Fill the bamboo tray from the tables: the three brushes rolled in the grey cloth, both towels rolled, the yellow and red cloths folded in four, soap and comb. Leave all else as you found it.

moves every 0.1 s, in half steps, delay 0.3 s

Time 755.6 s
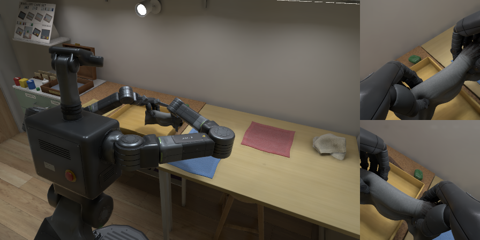C533 R491681536482595526530480593009t515532625i521556625m504556625r487551622l472552609e536642433 L465680549531595502444520419014t515470625i521441626m504441626r487446622l472445609e365674530

B501508501
B500508501
B501507502
B501506502
B501505501
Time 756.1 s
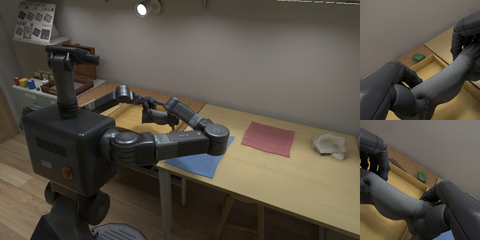C533 R486681540482595526530480593009t515532625i521556625m504556625r487551622l472552609e531642438 L460681552531595502445520419014t515470625i521441626m504441626r487446622l472445609e359674533

B500505500
B500504500
B500503501
hold
hold
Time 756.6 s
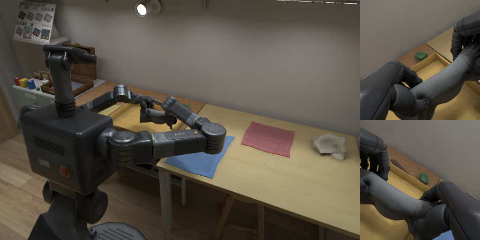C533 R484681542482595526529480593009t515532625i521556625m504556625r487551622l472552609e529642439 L457681554531595502445520419014t515470625i521441626m504441626r487446622l472445609e357674535

hold
hold
hold
hold
hold
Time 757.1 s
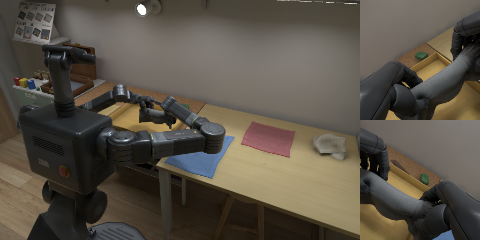C533 R483681542482595526529480593009t515532625i521556625m504556625r487551622l472552609e528642440 L457680554531595503445520419014t515470625i521441626m504441626r487446622l472445609e356674535

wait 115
R497500519 L497500519
R498502540502500499500 L498502540502500499500
R497502552 L498504554
R497502552503500497500 L497504552501500498500
R495500551 L495502553503500497500
R497502550 L497502550
R497502550502502499500 L497502550
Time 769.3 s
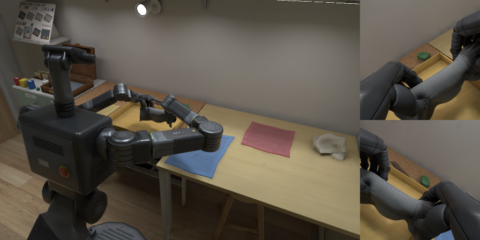C533 R483682550482595527529479593009t515532625i521556625m504556625r487551622l472552609e526643447 L457681562531595503445521419014t515470625i521441626m504441626r487446622l472446609e355673535

R498502550504502499500e478500541 L498504550502500499500
R497502552 L497504552504500499500
R497502552504500499500 L497504552
R497502550 L497502552503500497500
R498502550503500497500 L498502550
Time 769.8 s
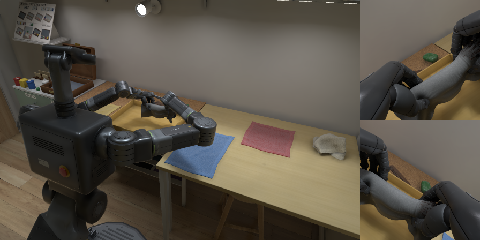C533 R483683563483594529529477593009t515532625i521556625m504556625r487551622l472552609e521643457 L457683575532595505445523420014t515470625i521441626m504441626r487446622l472446609e355671536

R498502550 L498504550
R498502548504502499500 L498504548504498499500
R502506539504502499500 L502508539
R505512528 L505512526504500499500
R509516518503500497500 L509516518503500497500
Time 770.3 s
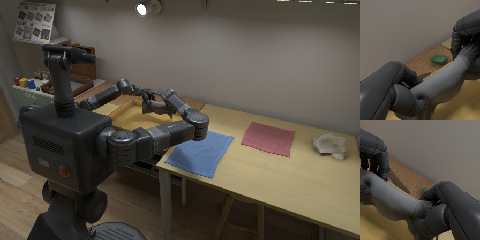C533 R483684576485594530529475592009t515532625i521556625m504556625r487551622l472552609e514644466 L457684589533594506445525420014t515470625i521441626m504441626r487446622l472446609e357669537

R508516516504500499500 L509516518505500497500e510498499
R509516518506500498500 L509518518
R509516520 L509514518504500499500
R509518518503500497500 L509518518504500499500
R508516516503500497500 L509516518
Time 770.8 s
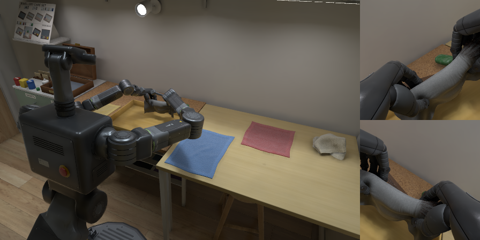C533 R485688583486593533529472592009t515532625i521556625m504556625r487551622l472552609e510647470 L459688596535593509446528421014t515470625i521441626m504441626r487446622l472446609e360668537

R505516511 L505516511503498497500
R501516504504500499500e495506505 L501516504503498497500
R499516498506500498500 L499516498504500499500
R499514498 L499516498504500499500
R499514498504500499500 L499514498504500499500
